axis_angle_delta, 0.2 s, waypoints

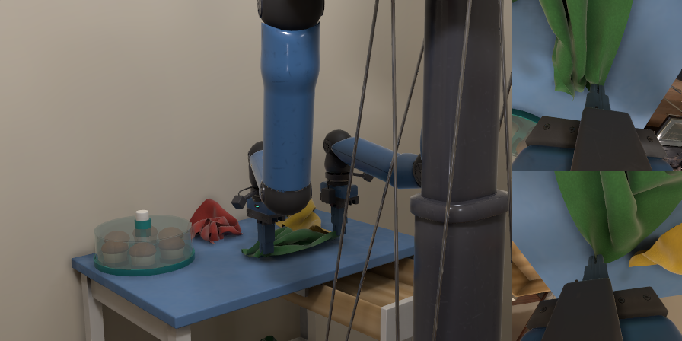R 453 -208 854, -1 -1 -100, 100 0 -1, 2. L 445 26 853, 0 0 -100, -100 0 0, 2. Base. Camera -984 1012 1401, 81 -55 -20, -56 -83 -3

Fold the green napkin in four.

right position: 0.0 0.0 0.9; gripper: 0.0
left position: 0.0 0.0 0.9; gripper: 0.3
